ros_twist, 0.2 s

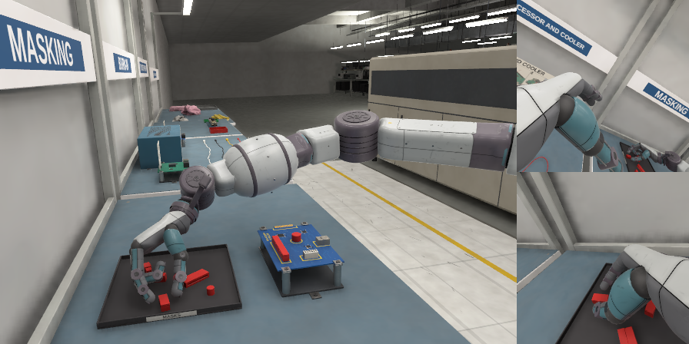R 924 -517 31, 8 70 -71, 99 -12 0, 16, tips 21 33 153, 23 83 155, 9 54 93. L 713 39 357, 18 -92 -34, -96 -10 -26, 119, tips 21 13 152, 30 -130 154, 6 -130 154. Base. Camera 1048 144 434, -44 -86 -26, -88 47 -3

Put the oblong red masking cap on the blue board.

right_twist: {linear: {x: 0.004, y: 0.016, z: -0.028}, angular: {x: 0.00, y: 0.00, z: 0.00}}
right_gripper: {position: 0.008}
right_thumb: {thumb_x: -0.001, thumb_y: 0.030, thumb_z: 0.000}
right_index: {index_x: 0.000, index_y: -0.031, index_z: 0.000}
right_middle: {middle_x: 0.000, middle_y: 0.000, middle_z: 0.000}
left_twist: {linear: {x: 0.000, y: 0.000, z: 0.000}, angular: {x: 0.00, y: 0.00, z: 0.00}}
left_gripper: {position: 0.119}
left_thumb: {thumb_x: 0.000, thumb_y: 0.000, thumb_z: 0.000}
left_index: {index_x: 0.000, index_y: 0.000, index_z: 0.000}
left_middle: {middle_x: 0.000, middle_y: 0.000, middle_z: 0.000}
cmd_vel: {linear: {x: 0.000, y: 0.000}, angular: {z: 0.00}}
